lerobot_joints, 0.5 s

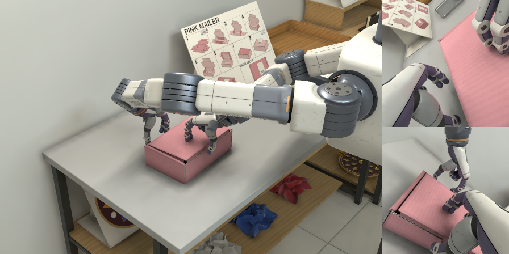R joints 65 -6 -89 93 18 -100 94, 486 158 86, 17 -1 -99, 98 -4 17, 66, tips 15 8 124, 23 88 125, 6 90 125, -10 40 66, -21 39 60. L joints 91 27 -124 54 -25 54 92, 652 170 53, 2 0 -100, -6 100 0, 63, tips 15 -8 124, 23 -86 126, 6 -86 125, -10 -40 66, -21 -39 59. Torso joints 669. Base. Camera -285 1171 967, 52 -66 -54, -78 -62 0
{"right_j1.pos": 64.7, "right_j2.pos": -5.7, "right_j3.pos": -89.4, "right_j4.pos": 93.0, "right_j5.pos": 18.2, "right_j6.pos": -100.1, "right_j7.pos": 93.7, "right_grip.pos": 69, "right_thumb_x.pos": 15.2, "right_thumb_y.pos": 7.5, "right_thumb_z.pos": 124.4, "right_index_x.pos": 23.2, "right_index_y.pos": 87.7, "right_index_z.pos": 125.4, "right_middle_x.pos": 5.9, "right_middle_y.pos": 90.2, "right_middle_z.pos": 125.4, "right_ring_x.pos": -9.8, "right_ring_y.pos": 40.5, "right_ring_z.pos": 66.0, "right_little_x.pos": -21.5, "right_little_y.pos": 38.6, "right_little_z.pos": 59.9, "left_j1.pos": 91.0, "left_j2.pos": 26.9, "left_j3.pos": -124.5, "left_j4.pos": 53.8, "left_j5.pos": -25.2, "left_j6.pos": 53.9, "left_j7.pos": 91.6, "left_grip.pos": 66, "left_thumb_x.pos": 15.3, "left_thumb_y.pos": -7.7, "left_thumb_z.pos": 124.4, "left_index_x.pos": 23.5, "left_index_y.pos": -85.8, "left_index_z.pos": 125.7, "left_middle_x.pos": 5.8, "left_middle_y.pos": -85.9, "left_middle_z.pos": 125.4, "left_ring_x.pos": -9.9, "left_ring_y.pos": -40.3, "left_ring_z.pos": 66.0, "left_little_x.pos": -21.0, "left_little_y.pos": -39.3, "left_little_z.pos": 59.4, "t1.pos": 668.7, "forward.pos": 0.0, "left.pos": 0.0, "turn_left.pos": 0.0}

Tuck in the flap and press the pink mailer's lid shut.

{"right_j1.pos": 63.5, "right_j2.pos": -5.7, "right_j3.pos": -90.0, "right_j4.pos": 92.3, "right_j5.pos": 17.8, "right_j6.pos": -99.2, "right_j7.pos": 94.0, "right_grip.pos": 65, "right_thumb_x.pos": 15.0, "right_thumb_y.pos": 7.7, "right_thumb_z.pos": 124.4, "right_index_x.pos": 23.3, "right_index_y.pos": 87.3, "right_index_z.pos": 125.4, "right_middle_x.pos": 6.0, "right_middle_y.pos": 82.9, "right_middle_z.pos": 125.3, "right_ring_x.pos": -9.8, "right_ring_y.pos": 40.5, "right_ring_z.pos": 65.8, "right_little_x.pos": -21.2, "right_little_y.pos": 38.6, "right_little_z.pos": 59.9, "left_j1.pos": 90.9, "left_j2.pos": 26.8, "left_j3.pos": -124.4, "left_j4.pos": 53.5, "left_j5.pos": -25.1, "left_j6.pos": 54.0, "left_j7.pos": 91.5, "left_grip.pos": 66, "left_thumb_x.pos": 15.1, "left_thumb_y.pos": -7.8, "left_thumb_z.pos": 124.4, "left_index_x.pos": 23.4, "left_index_y.pos": -85.7, "left_index_z.pos": 125.7, "left_middle_x.pos": 5.8, "left_middle_y.pos": -86.0, "left_middle_z.pos": 125.4, "left_ring_x.pos": -9.9, "left_ring_y.pos": -40.3, "left_ring_z.pos": 65.6, "left_little_x.pos": -20.7, "left_little_y.pos": -39.3, "left_little_z.pos": 59.4, "t1.pos": 668.4, "forward.pos": -0.1, "left.pos": 0.1, "turn_left.pos": 0.0}
